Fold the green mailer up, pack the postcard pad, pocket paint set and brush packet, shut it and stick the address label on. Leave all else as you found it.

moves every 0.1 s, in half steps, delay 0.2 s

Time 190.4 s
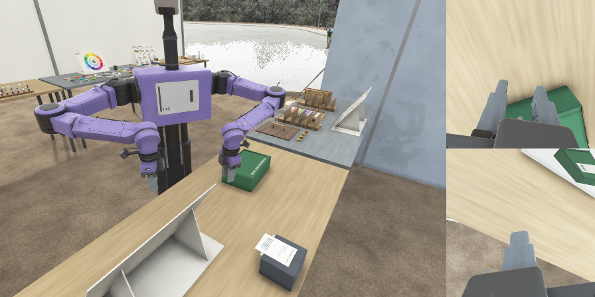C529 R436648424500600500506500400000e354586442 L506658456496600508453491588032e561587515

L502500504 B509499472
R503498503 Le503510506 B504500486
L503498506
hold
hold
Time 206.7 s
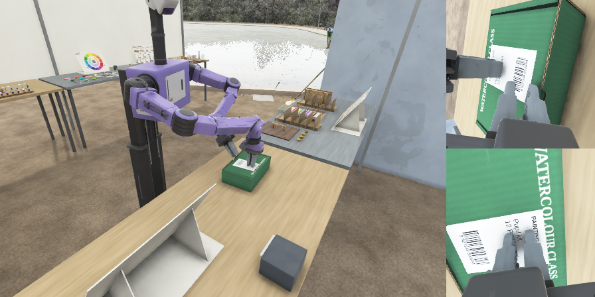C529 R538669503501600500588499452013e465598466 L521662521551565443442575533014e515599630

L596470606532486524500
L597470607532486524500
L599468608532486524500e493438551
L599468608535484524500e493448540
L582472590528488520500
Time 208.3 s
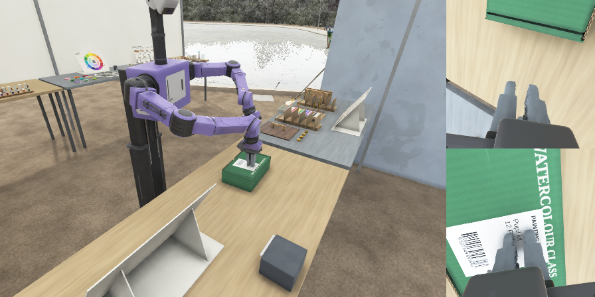C529 R538669503506600497588493452013e464597464 L551653556537591480421542544014e515580646

R458482521506500511500e494494489
R436498533508500515500e487504485
R425510539508500512500e481508479
R435518535e481512482
R456522524e490510490
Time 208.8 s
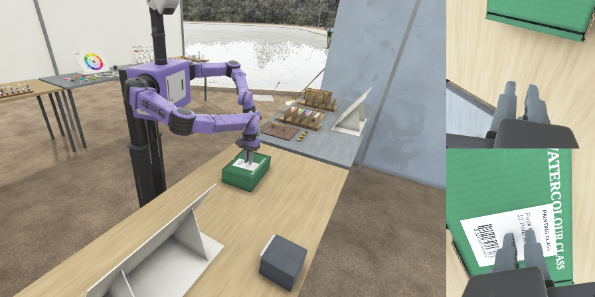C529 R532666507501600499588498452013e462596462 L551653556537591479421542544014e515580646

R479522511
R493522504
R499518501
hold
hold
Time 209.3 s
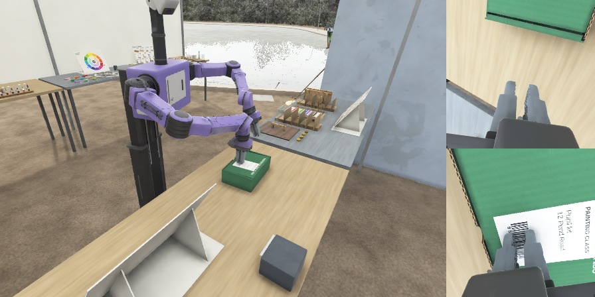C529 R525669510499600501588501452013e461597460 L551653556537591479421542544014e515580646

hold
R500512500499500499500
R500512500494500489500
R499512501492500488500
R499512501494500489500
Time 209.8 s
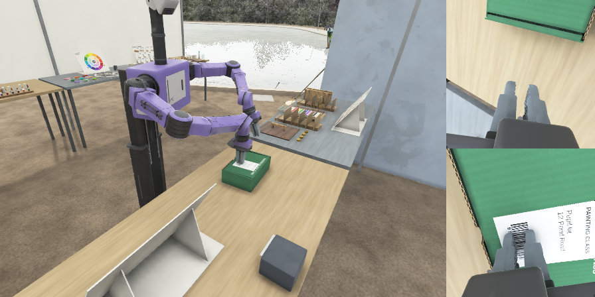C529 R525669510501600500588499452013e460597460 L551652556537591479421542544014e515580646

hold
R500512500
R500508500501500501500
R500498500504500507500
R500488500506500511500
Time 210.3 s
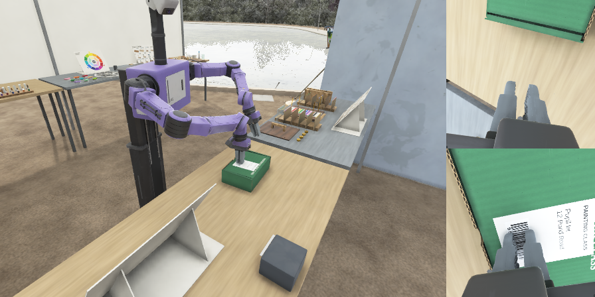C529 R525669510507600496587492452013e460596459 L551652556537591479421542544014e515580646

R500478500506500514500e506494505
R500474500506500511500
R499480501
hold
hold
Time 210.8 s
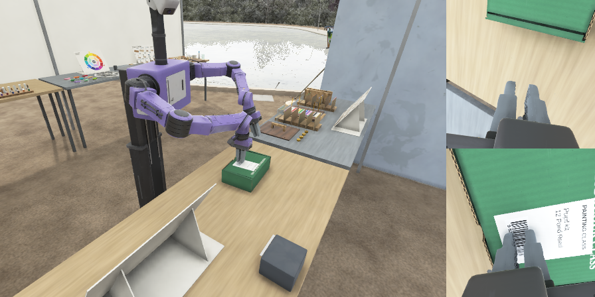C529 R525667511500600500588500452013e461595460 L551653556537591479421542544014e515580646

hold
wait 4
R499500499
hold
hold
hold
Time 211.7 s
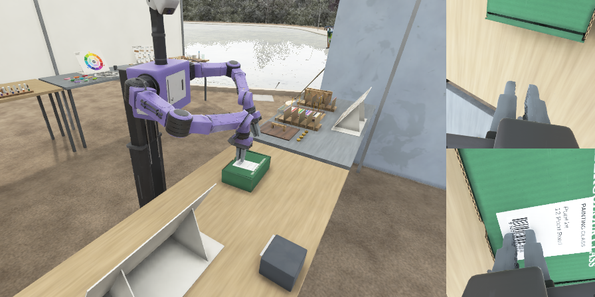C529 R525666510499600501588501452013e461595460 L551653556537591479421542544014e515580646

R497458494500500500540 L500500500500500500540
R490422485500500500540e486462476 L500500500500500500540
R467410456500500500540e460458452 L500500500500500500525
R444428428500500500517
R426448404
R417462393e398478424
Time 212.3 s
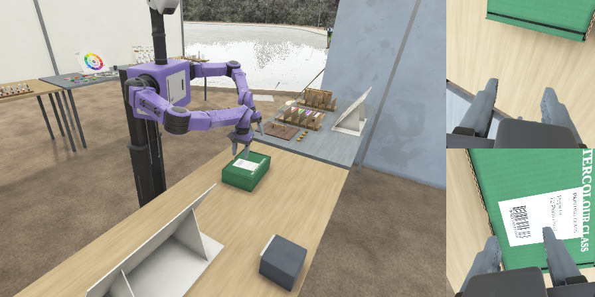C529 R523656507499600501588501452060e456589454 L551653556537591479421542544060e515579646

R414468390500500500500e390480430
R411472390e379486436
R411472390497500500500e379486448
R416472394
R438480423
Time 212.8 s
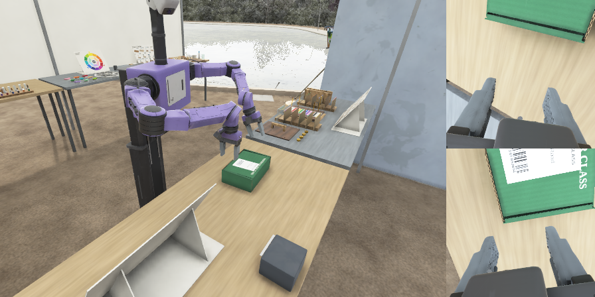C529 R507648486500600501588500452060e434586440 L551653556537591479421542544060e515580646

R463490455
hold
hold
hold
hold
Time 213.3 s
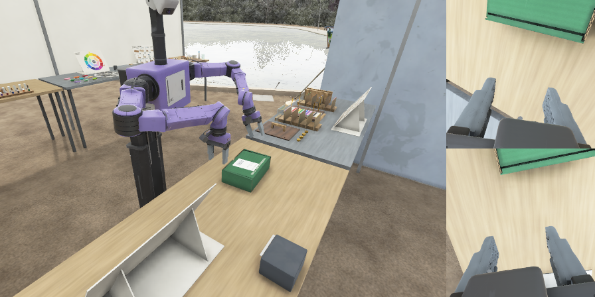C529 R497645474500600500588500452060e423584436 L551653556537591480421542544060e515580646

hold
hold
hold
L500500500
hold
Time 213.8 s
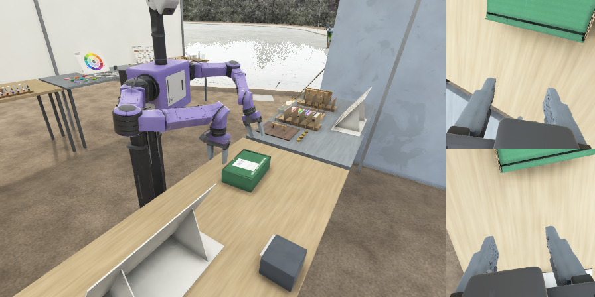C529 R497645474500600500588500452060e423584436 L551653556537591480421542544060e515580646

hold
hold
hold
hold
hold
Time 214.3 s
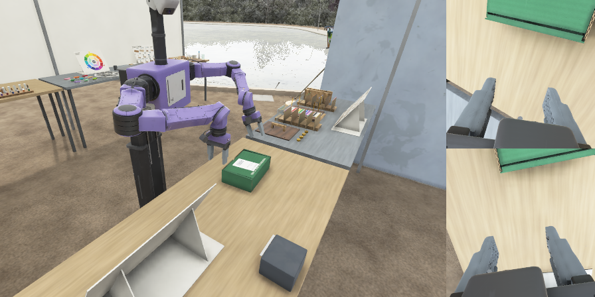C529 R497645474500600500588500452060e423584436 L551653556537591480421542544060e515580646

hold
hold
hold
hold
hold
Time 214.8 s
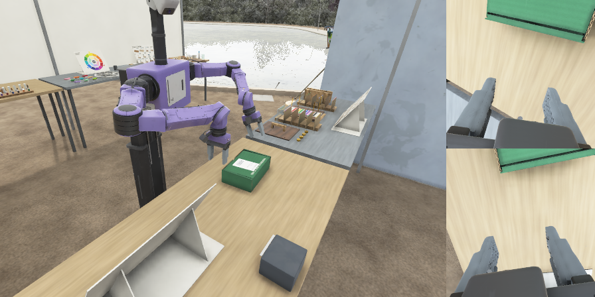C529 R497645474500600500588500452060e423584436 L551653556537591479421542544060e515580646

done
